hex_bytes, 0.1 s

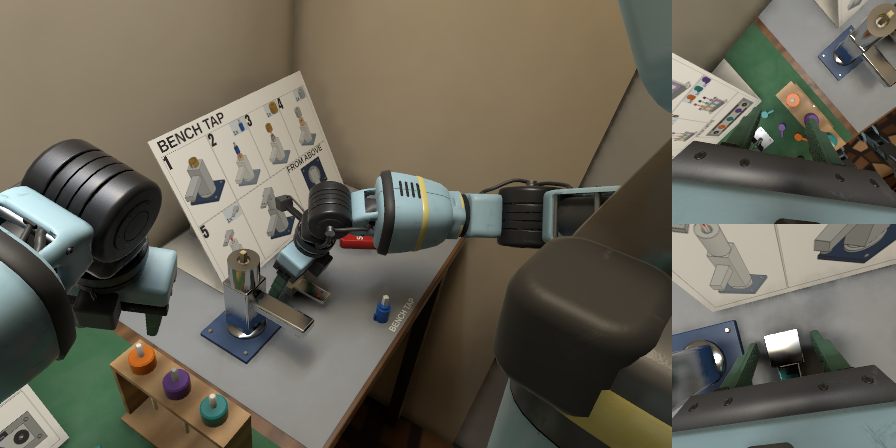R -34 637 626, -30 94 18, 53 1 85, 72. L -199 414 332, -19 95 25, 98 19 6, 62. Base. Camera 654, 5 62 78, 100 -9 0

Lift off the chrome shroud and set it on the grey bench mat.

86E7FA744800800800595800800800800800800704800800800
